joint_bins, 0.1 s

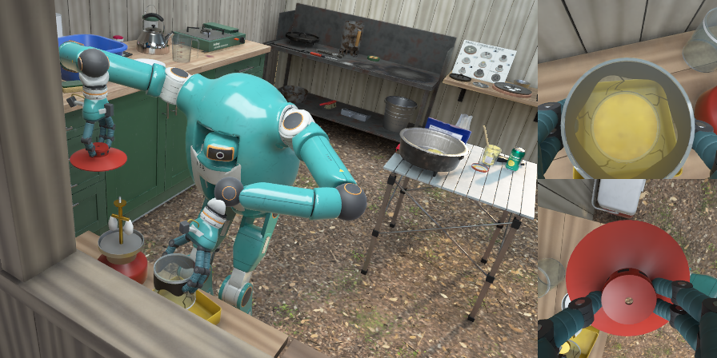R joints 111 69 -65 106 109 -102 -132, 444 -183 321, -1 -1 -100, -95 -30 1, 45, tips 0 -31 145, 12 31 146, -12 31 146. L joints 69 69 -50 116 -124 66 -43, 563 199 155, 55 -18 -81, -31 -95 0, 96, tips 0 58 146, 12 -56 147, -12 -56 147. Torso joints 446. Base. Camera 1249 728 912, -79 -38 -48, -49 86 13

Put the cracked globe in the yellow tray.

128 128 128 128 128 128 128 61 128 128 128 128 128 128 128 128 128 128 128 128 128 128 128 128 165 128 128 128 128 128 128 128 128 128 128 128 128 128
